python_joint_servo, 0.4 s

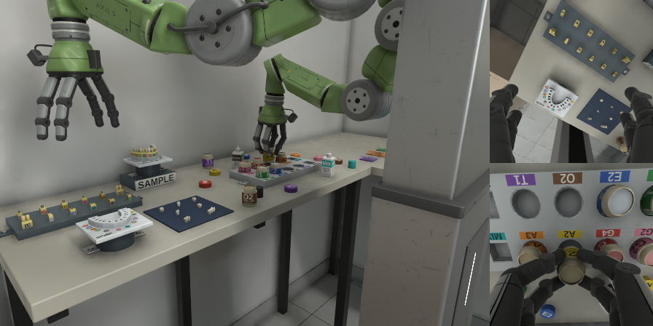R joints 4 -14 27 97 133 131 38, 436 -221 67, 10 0 -100, 0 100 0, 12, tips 19 -14 146, 18 14 146, -18 14 146, -18 -14 146. L joints 26 -34 90 59 115 154 -150, 402 352 207, 0 0 -100, 52 -85 0, 126, tips 18 74 147, 18 -74 147, -18 -74 147, -18 74 147. Torso joints 831. Base. Camera -251 579 304, 68 -69 -26, -71 -71 1
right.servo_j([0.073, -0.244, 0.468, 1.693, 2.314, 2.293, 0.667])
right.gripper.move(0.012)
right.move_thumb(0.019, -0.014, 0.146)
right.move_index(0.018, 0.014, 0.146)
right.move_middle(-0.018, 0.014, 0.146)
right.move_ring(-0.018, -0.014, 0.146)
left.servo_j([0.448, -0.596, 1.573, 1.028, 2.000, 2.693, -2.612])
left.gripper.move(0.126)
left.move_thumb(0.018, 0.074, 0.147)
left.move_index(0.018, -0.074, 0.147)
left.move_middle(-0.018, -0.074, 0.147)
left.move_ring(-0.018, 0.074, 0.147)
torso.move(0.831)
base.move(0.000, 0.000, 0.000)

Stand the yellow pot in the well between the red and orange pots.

right.servo_j([0.073, -0.255, 0.472, 1.699, 2.306, 2.303, 0.660])
right.gripper.move(0.000)
right.move_thumb(0.018, -0.008, 0.143)
right.move_index(0.019, 0.001, 0.141)
right.move_middle(-0.017, 0.002, 0.141)
right.move_ring(-0.017, -0.001, 0.141)
left.servo_j([0.448, -0.597, 1.572, 1.030, 2.001, 2.692, -2.611])
